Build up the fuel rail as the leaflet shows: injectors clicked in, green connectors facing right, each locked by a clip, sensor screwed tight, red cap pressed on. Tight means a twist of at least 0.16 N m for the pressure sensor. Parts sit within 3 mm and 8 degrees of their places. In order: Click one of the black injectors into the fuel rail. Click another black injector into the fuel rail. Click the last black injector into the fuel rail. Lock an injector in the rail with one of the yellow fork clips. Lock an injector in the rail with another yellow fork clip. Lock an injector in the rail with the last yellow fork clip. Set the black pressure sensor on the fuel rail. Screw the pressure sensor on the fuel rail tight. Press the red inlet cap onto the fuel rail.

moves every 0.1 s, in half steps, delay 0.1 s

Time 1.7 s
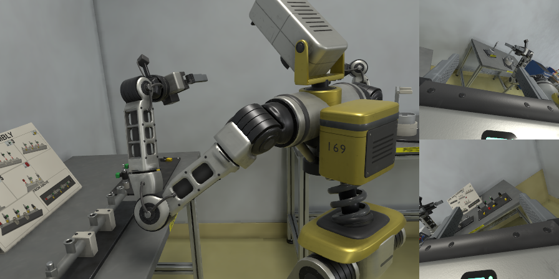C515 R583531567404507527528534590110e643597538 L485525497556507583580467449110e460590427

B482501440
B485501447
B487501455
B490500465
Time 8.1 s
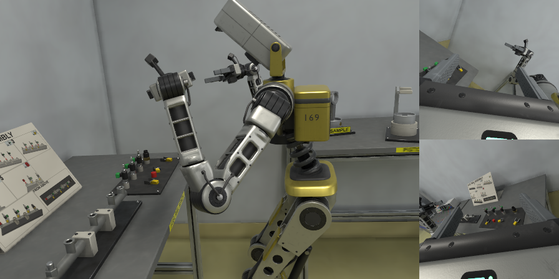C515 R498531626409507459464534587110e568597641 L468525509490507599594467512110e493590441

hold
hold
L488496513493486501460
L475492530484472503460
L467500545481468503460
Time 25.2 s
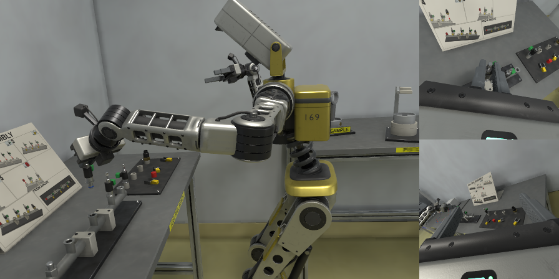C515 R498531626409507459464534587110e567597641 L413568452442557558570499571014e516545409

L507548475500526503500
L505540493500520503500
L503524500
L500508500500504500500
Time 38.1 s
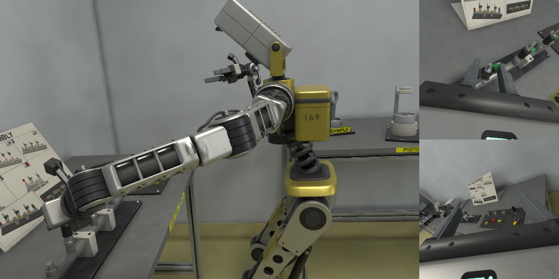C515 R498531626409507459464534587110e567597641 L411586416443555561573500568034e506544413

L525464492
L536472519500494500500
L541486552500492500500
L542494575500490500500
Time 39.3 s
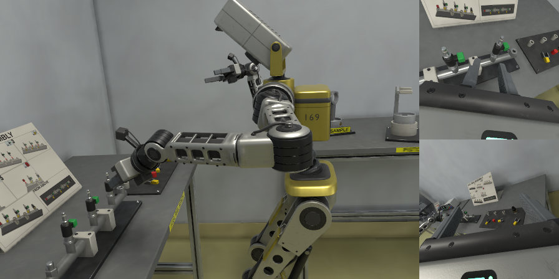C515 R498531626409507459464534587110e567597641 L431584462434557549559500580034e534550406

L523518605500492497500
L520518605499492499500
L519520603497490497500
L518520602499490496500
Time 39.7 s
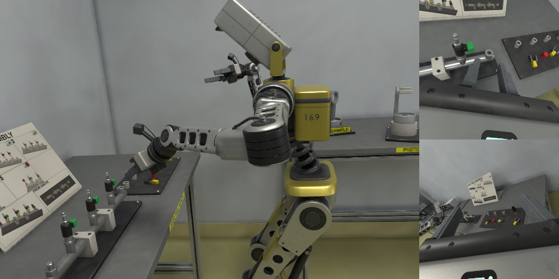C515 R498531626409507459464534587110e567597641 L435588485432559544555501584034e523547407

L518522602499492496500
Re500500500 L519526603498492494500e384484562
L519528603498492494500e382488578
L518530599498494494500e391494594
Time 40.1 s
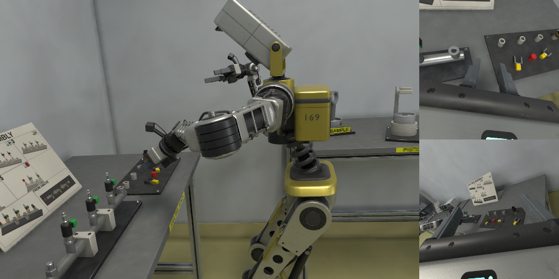C515 R498531626409507459464534587110e567597641 L439593508432562539550500587034e499545417

L518538599496494493500
L516542590496494493500
L512544574496494493500
L507540553496494493500
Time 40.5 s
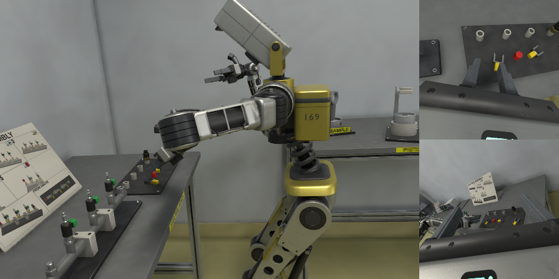C515 R498532626409507459464534587110e568597641 L443602529434567534545500589034e477546438

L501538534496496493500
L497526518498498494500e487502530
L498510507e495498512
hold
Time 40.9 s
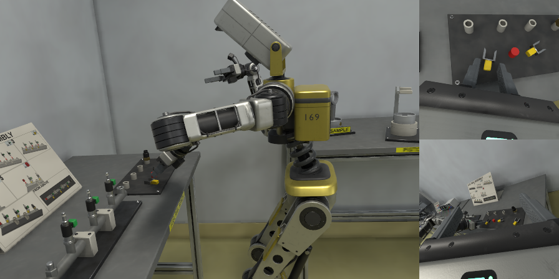C515 R498532626409507459464534587110e567597641 L443608536436570530543500590034e471549450

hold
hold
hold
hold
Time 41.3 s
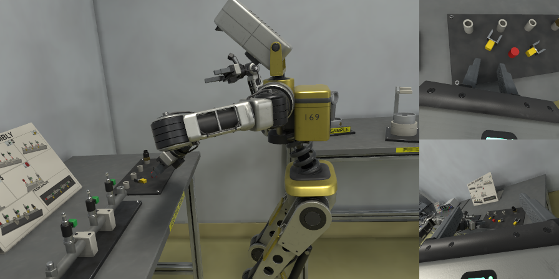C515 R498531626409507459464534587110e567597641 L443608536436571530543500590034e471549450

L483494505503512503500
L464490511502524506500
L455494513504528507500
L455500516507528507500
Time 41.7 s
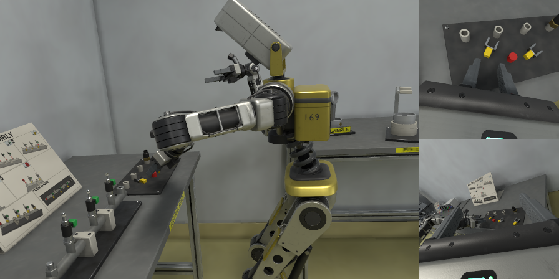C515 R498531626409507459464534587110e567597641 L438607537438568539553500585034e472549448

L465506515507528507500
L475510511505526506500e505498490
L487506506504516504500e501496499
Le502498496
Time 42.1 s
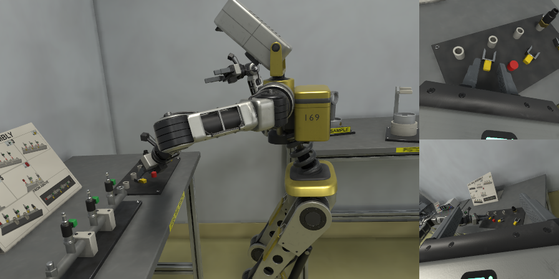C515 R498532626409507459464534587110e567597641 L430609540444563553568500573034e473548444

hold
hold
L495520507
L489536512
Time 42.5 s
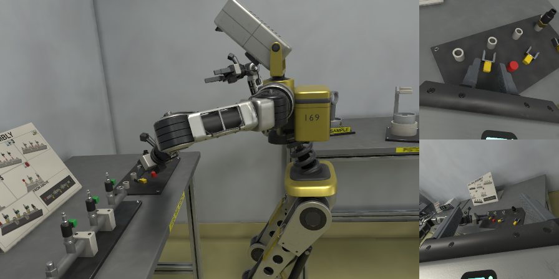C515 R498531626409507459464534587110e567597641 L430609540444563554569500572034e474548444

L488536513
L490526509
L494514505
hold
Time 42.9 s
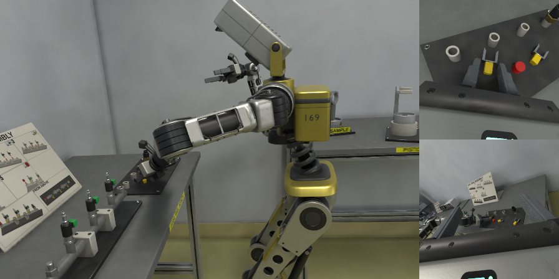C515 R498531626409507459464534587110e567597641 L428616543444563554569500572034e472553448

hold
L500500500500500500466
hold
hold
hold
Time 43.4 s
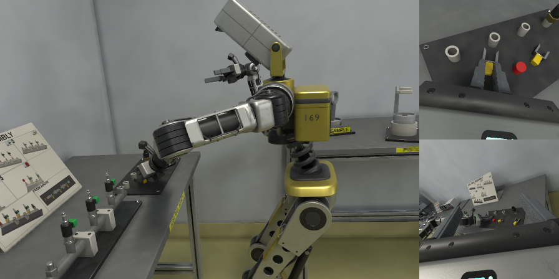C515 R498531626409507459464534587110e567597641 L428616543444563554569500572015e472554448

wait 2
L501476499499498499500
L501452492499496499500e501460492
L504440465499492499500
L510444435497490497500
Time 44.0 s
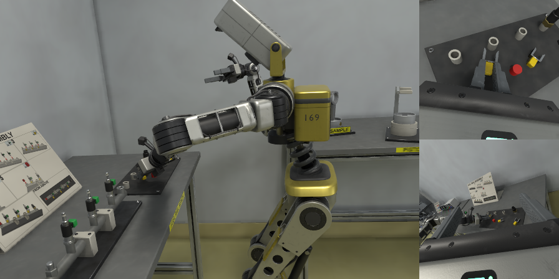C515 R498531626409507459464534587110e567597641 L428611542443563553568500573015e472550447

L512456414497488497500
L514468405497486497500e553478427
L516474400497486497500e563484423
L516478398499486499500e573496425
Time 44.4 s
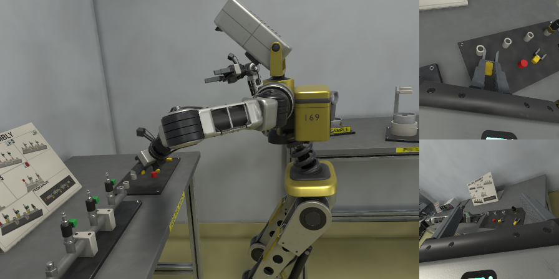C515 R498531626409507459464534587110e567597641 L431601525440565546561500579015e481543433

L516484395499486499500e582504427
L516486395499488499500e592506432
L516488395499488499500
L514488395499486499500
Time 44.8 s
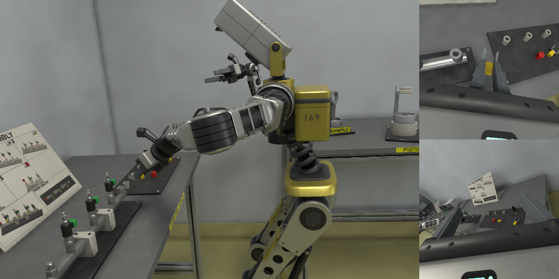C515 R498532626409507459464534587110e567597641 L435597502436566539553500585015e500543416

L512492393499486499500
L511492394499486499500
L511494394500486500500
L508496394500486500500
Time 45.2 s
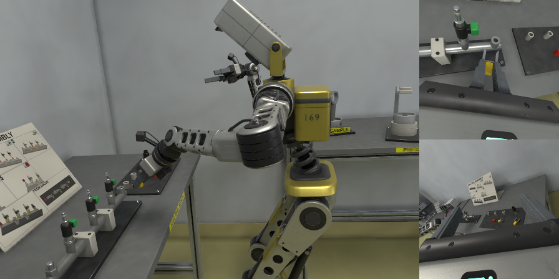C515 R498531626409507459464534587110e567597641 L438594478433567532544500590015e523549407

L504498393500486500500
L502500394500488500500e571514499
L500502394500488503500e559516504
L497504394500486503500e546508504
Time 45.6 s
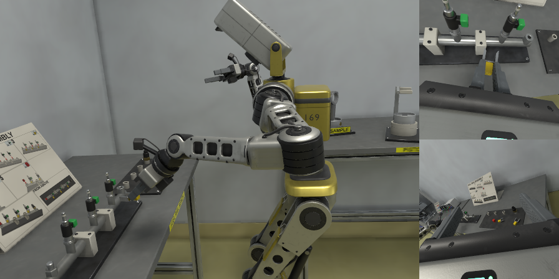C515 R498531626409507459464534587110e567597641 L440594455430567526534499594015e541553406

L491506393500486503500e531506505
L484508394500486503500e518504503
L474510398500486503500e500502500
L466514404500486503500e483504499
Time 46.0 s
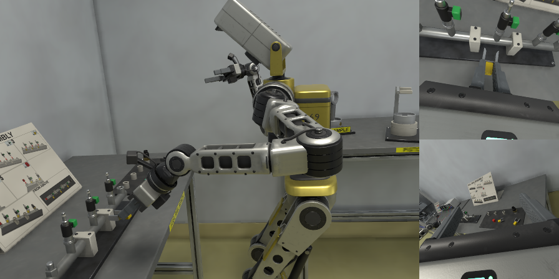C515 R498531626409507459464534587110e567597641 L438595431427565519524500597015e549554407

L457512424500486503500
L451510447500488503500
L452506476500490503500
L459502496
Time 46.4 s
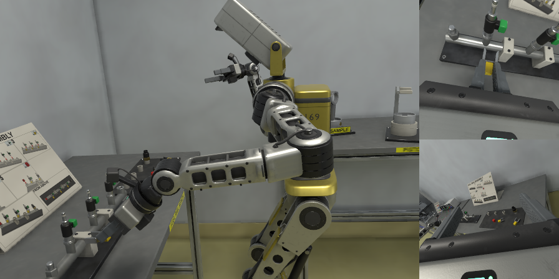C515 R498531626409507459464534587110e567597641 L429597414424564512515500599015e543554406

L476500503
hold
hold
hold
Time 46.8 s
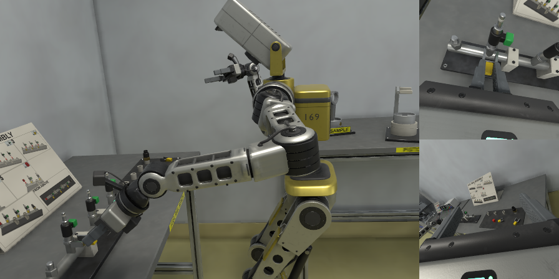C515 R498531626409507459464534587110e567597641 L424598413423563510512500599015e537552406

L496500501501498501500
L490500501
L486500502
L484500503
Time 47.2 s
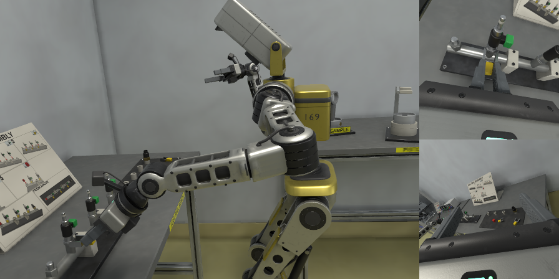C515 R498531626409507459464534587110e567597641 L422598413423563509511499599015e536552406

L481500503
L480500502
L479500503
L481500503
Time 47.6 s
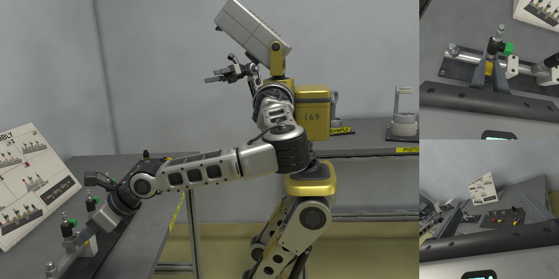C515 R498531626409507459464534587110e567597641 L418598414423563509512499599015e532551406

L484500503499500501500
L479500503
hold
hold
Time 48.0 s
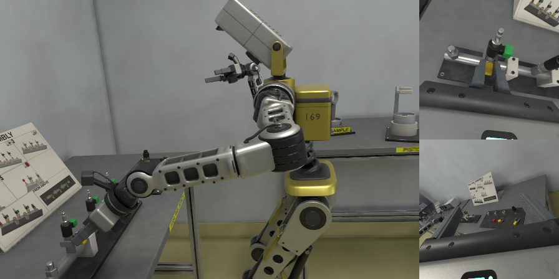C515 R499531626409507459464534587110e567597641 L417598414423563509512500599015e530550406

hold
L491500502
L500500500500500503517
L501500501
hold
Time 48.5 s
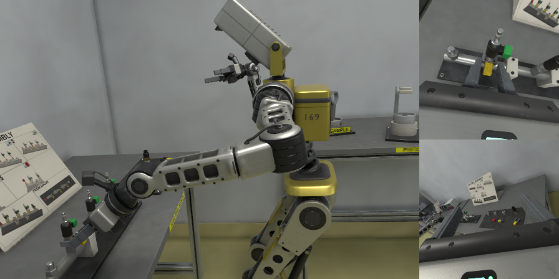C515 R498531626409507459464534587110e568597641 L417598414422562509512500599032e531550406

hold
L504498499
L523488499501504499500e523514499
L541478504500510497500
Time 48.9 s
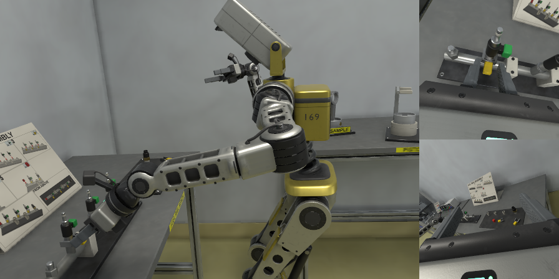C515 R498531626409507459464534587110e567597641 L418597414423563509512500599032e531550406

L549476537499520496500
L547480571498530494500
L540488593498534494500e514506501
L530494604498536494500e500504500
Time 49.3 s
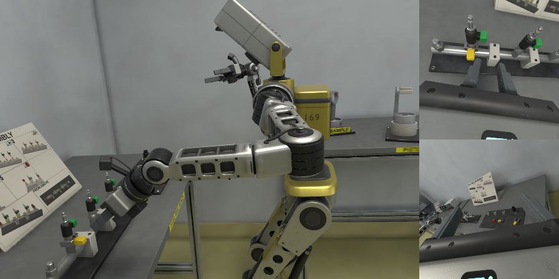C515 R498531626409507459464534587110e567597641 L427593422426565519526500597032e540553406

L523498608499534496500e484500500
L520502610499532496500
L517502610499530496500
L516502609499530496500
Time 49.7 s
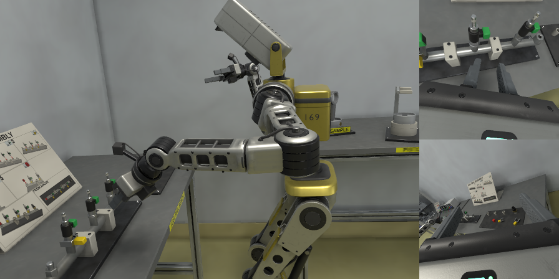C515 R498531626409507459464534587110e567597641 L433592445436568536549501587032e537553406

L513504609500528497500
L513504609499526499500
L513506609499526499500
L510506608500526500500
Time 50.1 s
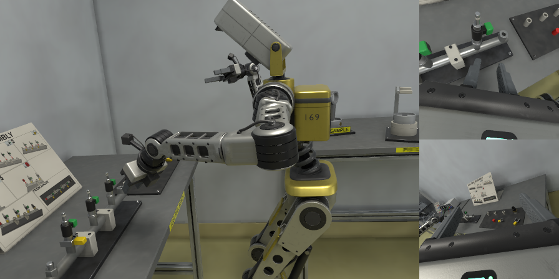C515 R498531626409507459464534587110e567597641 L436593473448570549569500573032e527549406

L509506607501524501500
L509506607501522501500
L510508606503520500500
Re500500500 L508510605503520500500e421478540
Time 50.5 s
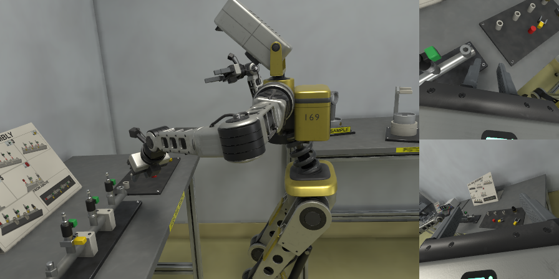C515 R498531626409507459464534587110e567597641 L438595497457569558581500559032e511546411

L508510605501518501500
L505508605503518503500
L508514605504516502500
L505514605505514503500
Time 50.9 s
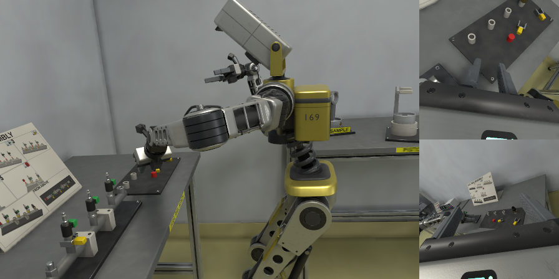C515 R498531626409507459464534587110e567597641 L439597520465568565588500547032e493542421

L505514605505514503500e435502571
L503516604507514502500e440508577
L502520602507512502500e447520576
L501522598508510503500e454528575
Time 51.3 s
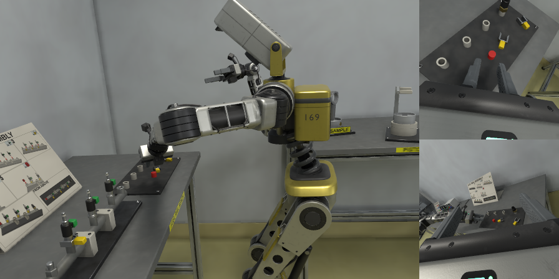C515 R498532626409507459464534587110e567597641 L440601544472564571593499537032e478543437

L500524585510508505500e467532569
L498524571508508503500
L497524551508506503500
L496522535510504505500
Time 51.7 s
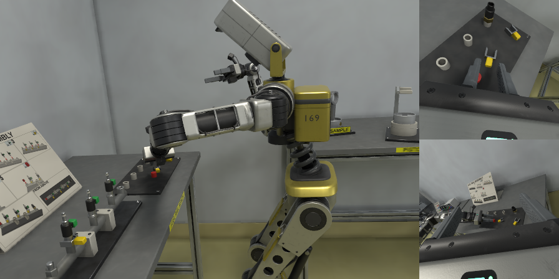C515 R498531626409507459464534587110e567597642 L440606562476559577595500531032e470548452

L497514518
L498504504503502500500
hold
hold
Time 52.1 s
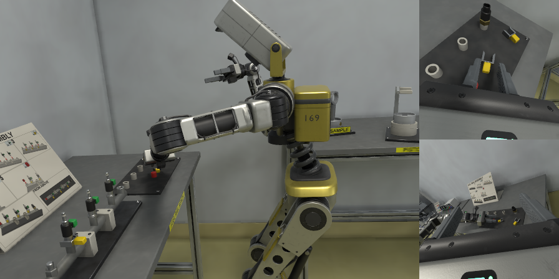C515 R498531626409507459464534587110e567597642 L440609566476556580596500529032e469553456

L495518507
L493532517
L493534519
L495526515
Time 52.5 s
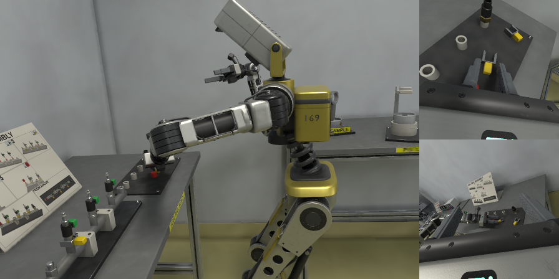C515 R498531626409507459464534587110e567597642 L439613568476556579596500529032e468555458

L497514508
hold
L499500499
L499500499500500500468
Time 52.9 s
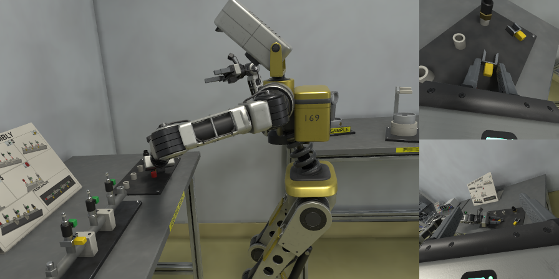C515 R498531626409507459464534587110e567597642 L438616570476556580596500529032e468558461

hold
L500500500
hold
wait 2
L500476497500498500500
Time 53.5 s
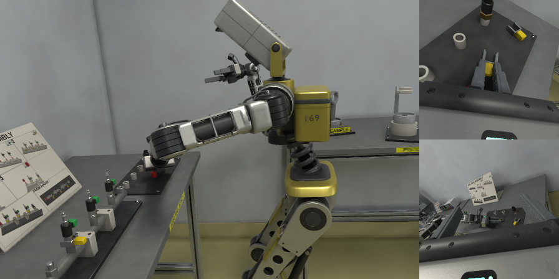C515 R498531626409507459464534587110e567597642 L438616569476556580596500529015e468558461

L499454487500496500500e501472483
L498454456499492501500
L498466425499486501500
L497476406501482499500
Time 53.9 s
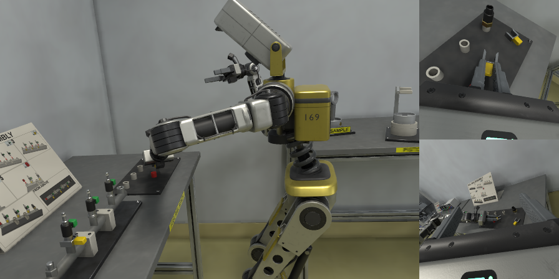C515 R498531626409507459464534587110e567597641 L438609565473556578595500532015e469554455

L496484399501480499500
L498488395500480500500e552492414
L497490394500480500500
L497490394500480500500
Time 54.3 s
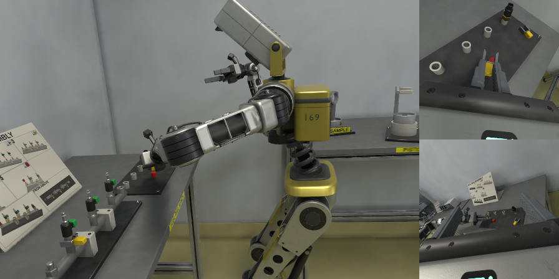C515 R498531626409507459464534587110e567597641 L438604543462556574589500546015e480555436

L497490394500478500500
L497490394499476499500
L498490395499476499500
L498490395500476500500
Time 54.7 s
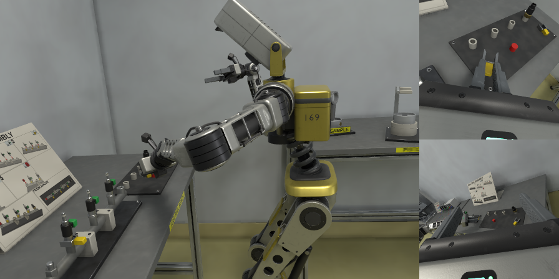C515 R498531626409507459464534587110e567597641 L437602519450556566580500560015e495552420

L497490394500474500500
L495490392500474500500
L495490392500472500500
L497492391500472500500
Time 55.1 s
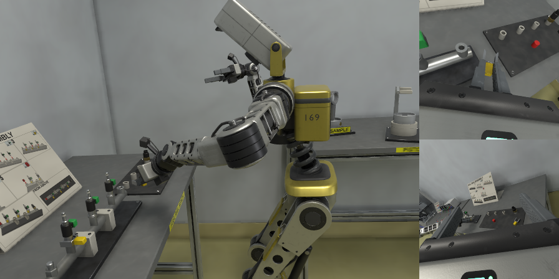C515 R498531626409507459464534587110e567597641 L437600495438556555566500575015e513548410

L498492392500470500500e572484482
L495494392500468500500e567492486
L493494392500468500500
L490496389500468500500
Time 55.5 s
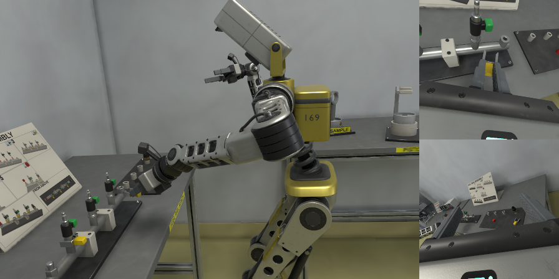C515 R498531626409507459464534587110e567597641 L437598471427556539548500588015e530544406

L487498391500468500500
L479500407499466501500
L471502427499466501500
L464502460500476500500
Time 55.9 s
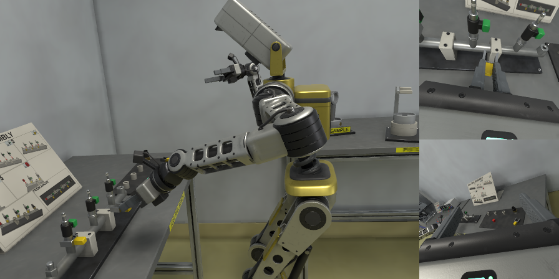C515 R498531626409507459464534587110e567597641 L434597448420556520524500597015e539543405

L464500486500486500500
L477500499
L493500501
hold
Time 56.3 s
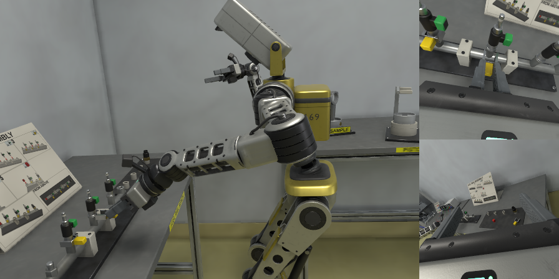C515 R498531626409507459464534587110e567597641 L427598442418556510512500599015e534546405

hold
L494500502
L487500503
L483500502
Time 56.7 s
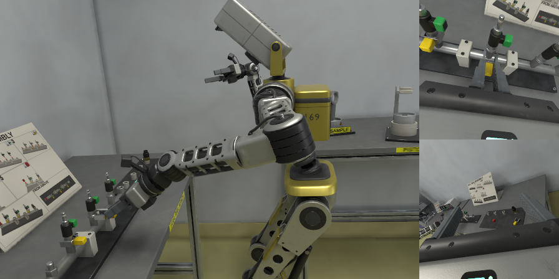C515 R498531626409507459464534587110e567597641 L426598442418556510512500599015e534546406

L481500503
L481500503
L481500503
L481500503
